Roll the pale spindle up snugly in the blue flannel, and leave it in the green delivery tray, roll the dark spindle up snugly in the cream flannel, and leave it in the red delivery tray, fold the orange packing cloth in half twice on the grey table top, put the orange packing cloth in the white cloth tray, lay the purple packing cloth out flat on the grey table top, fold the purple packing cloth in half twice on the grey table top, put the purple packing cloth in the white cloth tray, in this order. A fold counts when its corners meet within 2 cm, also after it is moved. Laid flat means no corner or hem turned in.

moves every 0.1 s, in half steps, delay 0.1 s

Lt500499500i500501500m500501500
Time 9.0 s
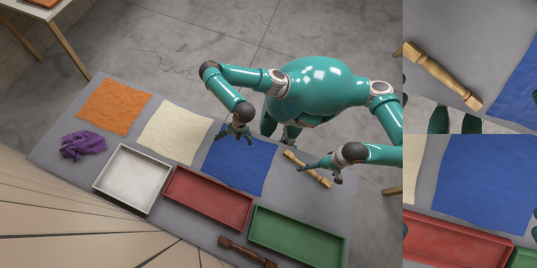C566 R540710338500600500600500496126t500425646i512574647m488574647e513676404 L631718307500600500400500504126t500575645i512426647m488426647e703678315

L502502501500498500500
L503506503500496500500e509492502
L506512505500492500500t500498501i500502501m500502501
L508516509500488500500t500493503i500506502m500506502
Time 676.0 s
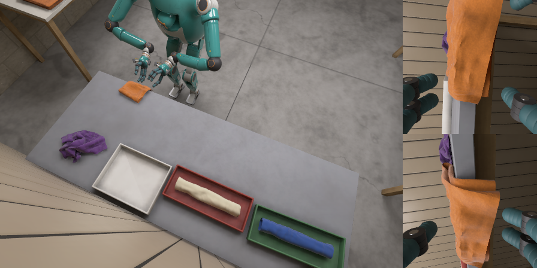C566 R401781482478514403506599513068t500457646i512542647m488542647e350755572 L426778469440514421506599513067t500543646i512458647m488458647e526750485

R496504489t500496500i500504500m500504500 L498502490
R496504489t500496500i500504500m500504500 L496502492t500504500i500496500m500496500
R496504489t500496500i500505500m500505500 L496502492
R496502489t500496500 L495502491t500504500i500496500m500496500
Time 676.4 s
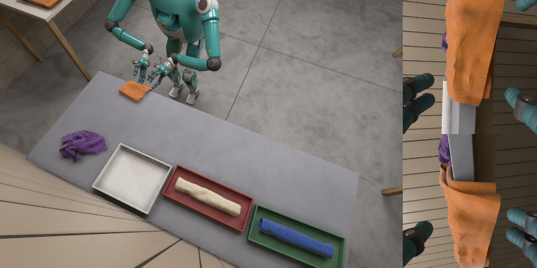C566 R400782479478514403506599513078t500452646i512547647m488547647e350755571 L426779467440514421506599513075t500547646i512455647m488455647e526749484

R496502489t500495500i500505500m500505500 L496502489
R496504489t500497500i500503500m500503500 L498502490t500504500i500496500m500496500
R496504492t500496500i500504500m500504500 L498502490
R496502492 L496502492499500502500
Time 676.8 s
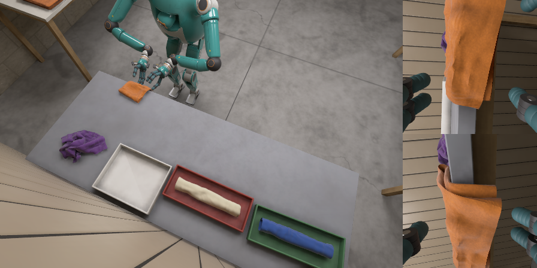C566 R399782477478514403506599513087t500447646i512551647m488552647e351754570 L425779465440514421507599513083t500551646i512451647m488451647e525749484

R498502493t500497500i500503500m500503500 L497502495
R498502496
R500500497 L500500497
hold
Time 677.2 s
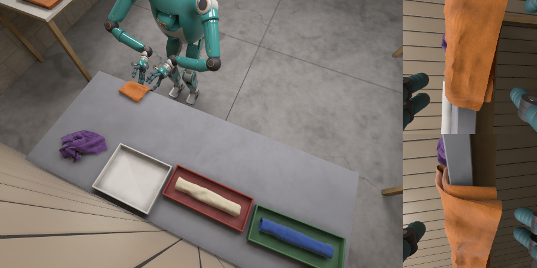C566 R398783476478514403506599513093t500444646i512554647m488554647e351754570 L424780464440514421506599513085t500552646i512450647m488450647e525749484

R500500500
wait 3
R498500499
R498500496 L500500497
R498500493 L497500495
R498500490 L495500491
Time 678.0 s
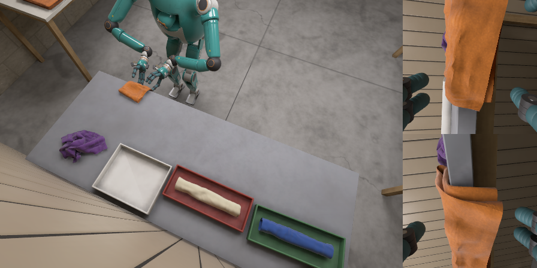C566 R398783475478514403506599513093t500444646i512554647m488555647e351754570 L424780463440514421506599513085t500552646i512450647m488450647e525749484

R496500489 L495500491
R495500491 L495500491
R495500491 L496500489e493492492
R495500491 L496500489
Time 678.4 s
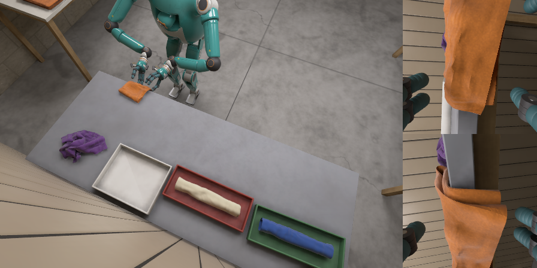C566 R397783473478514403506599513093t500444646i512554647m488555647e351754569 L423780461440514421506599513085t500552646i512450647m488450647e525748483

R496500489 L496500489
R496500489 L496500489
R496500489 L495500491
R496500489 L495500491
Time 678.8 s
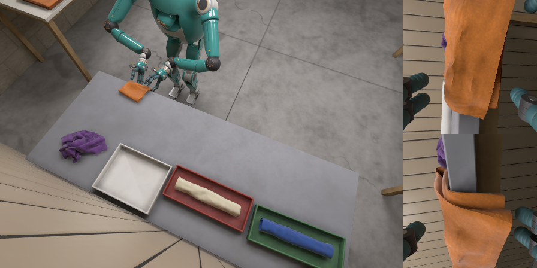C566 R396783471478514403506599513093t500444646i512554647m488555647e351753568 L422780459440514421506599513085t500552646i512450647m488450647e524747482

R496500489 L493500489
R496500489 L494500488
R495500491 L496500489
R493500489 L495500491
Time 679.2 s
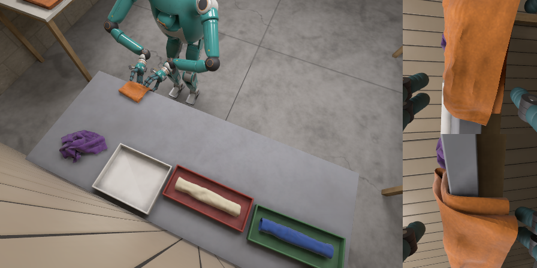C566 R395783469478514404506599513093t500444646i512554647m488555647e351753567 L421780457440514421506599513085t500552646i512450647m488450647e523747482

R493500489 L495500491
R496500489 L495502491
R498500490 L496502489
R496500489 L496500489
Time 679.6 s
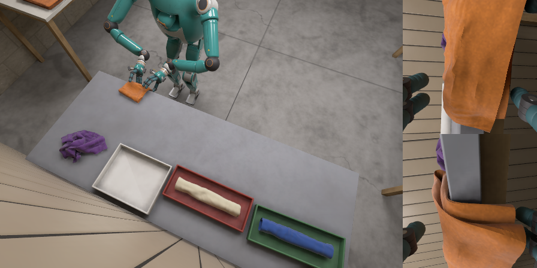C566 R394783466478514404506599513093t500444646i512554647m488555647e351752566 L420780454440513421506599513085t500552646i512450647m488450647e522746482

R496500489 L495500491
R495500491e499492492 L496500492
R495500493 L498500493
R498500496 L498500496
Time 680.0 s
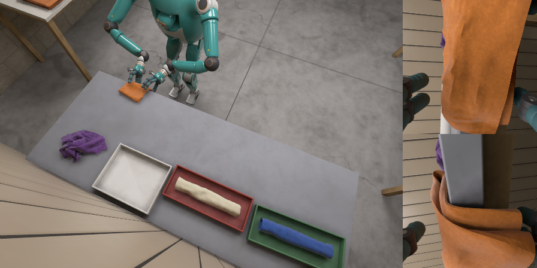C566 R393783464478514403506599513093t500444646i512554647m488555647e351751565 L419780452440514421506599513085t500552646i512450647m488450647e522746481

hold
R500500500
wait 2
R500498500 L500498500
R500494500t500501500i500499500m500499500 L500494500t500499500i500501500m500501500
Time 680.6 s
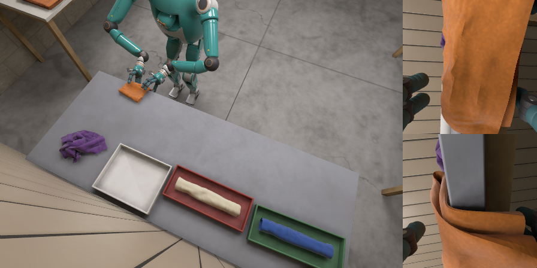C566 R393783464478514404506599513093t500444646i512554647m488555647e351751564 L419780452440514421506599513085t500552646i512450647m488450647e521746481

R500490500 L500492500
R499490502498498499500 L500490500e499490492
R499488502i500501500m500501500 L501490498i500499500m500499500
R500488500t500505500i500497500m500497500 L501490498t500496500i500502500m500503500
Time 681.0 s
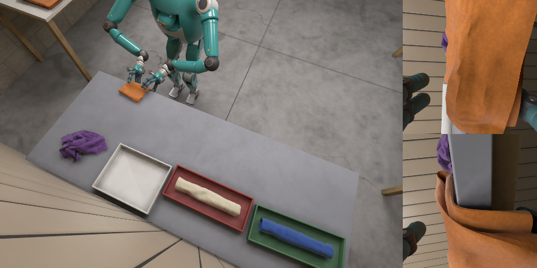C566 R393781464478514403506599513092t500445646i512554647m488554647e350750564 L419778452440514421506599513083t500551646i512450647m488450647e521745480

R500488500t500504500i500496500m500496500 L502492501t500497500i500503500
R502492504i500497500m500497500 L502492504t500497500i500502500
R502494507t500499500 L503494505t500501500
R504496508t500499500i500499500m500499500 L502496507t500500499i500501500m500501500
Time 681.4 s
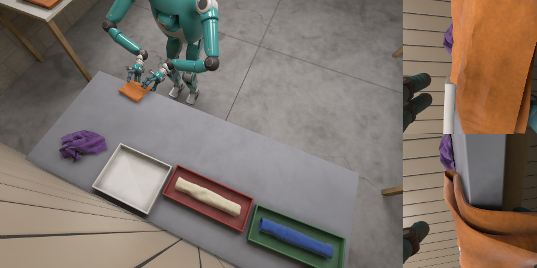C566 R393779464479513403506599512085t500449646i512551647m488551647e349750564 L419776452440514421506599513078t500548646i512452647m488453647e522744480

R505498509t500505500i500495500m500495500 L504498508t500494500i500505500m500505500
R504500511t500501500i500499500m500500499 L504498508t500501500i500500499m500500499
R504500511t500505500i500496500m500496500 L504500508t500496500i500503500m500504500
R504498511t500502500i500498500m500498500 L504500508t500499500m500501500
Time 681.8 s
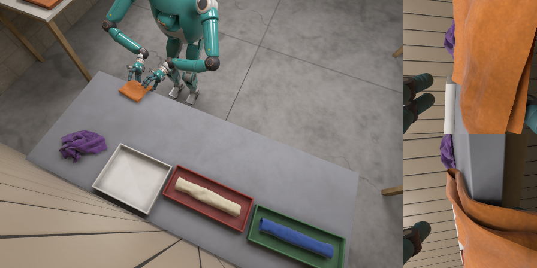C566 R394778466479514403506599512081t500450646i512549647m488549647e349750565 L420775454440514421506599513073t500546646i512455647m488455647e523744480

R505498509t500503500i500496500m500496500 L504498508t500496500i500505500m500505500
R505498509t500498500i500499500m500499500 L504496508t500499500i500501500m500501500
R505496509t500499500i500499500m500499500 L504496508t500495500i500504500m500504500
R504496511t500505500i500496500m500495500 L504496508t500499500i500501500m500501500
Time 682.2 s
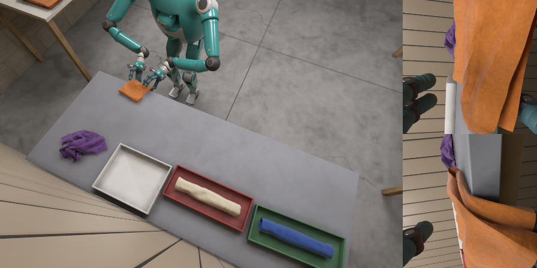C566 R395778468479514403506599512076t500452646i512546647m488546646e349750566 L421775456440514421506599513069t500544646i512457647m488458646e523744480

R505494509t500503500i500498500m500498500 L503496505
R505494509t500504500i500497500m500497500 L503496505t500499500i500501500m500501500
R504494508i500498500m500498500 L502494507t500495500i500504500m500504500
R502492507t500503500i500497500m500497500 L502494507t500498500i500501500m500501500
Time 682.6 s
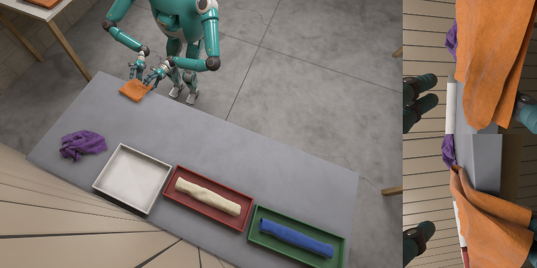C566 R396777471479514403506599512072t500455646i512544647m488544646e349751567 L421774457440514421506599513066t500542646i512458647m488459647e524745481

R502492507t500508500i500494500m500493500 L503494505t500494500i500505500m500505500
R502492507t500501500i500499500m500499500 L502494504t500498500i500502500m500502500
R503492505t500505500i500496500m500496500 L502492504t500494499i500505499m500505499
R503490505i500497500m500497500 L502490504t500498500i500501500m500501500e499490494
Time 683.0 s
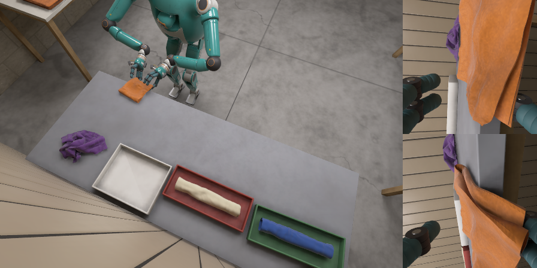C566 R396775472479514403506599512062t500460646i512540647m488539646e348750568 L422773458440514421506599513057t500537646i512462647m488463647e524744481

R502490504t500505500i500495500m500495500 L502492501t500494500i500504500m500504500
R500492503t500501500i500499500m500499500 L500494500t500500501i500502500m500502500
R500496500t500506499i500496500m500496500 L500496503t500497500i500503500m500503500
R500496500t500502500i500499500m500499500 Lt500502500m500501500
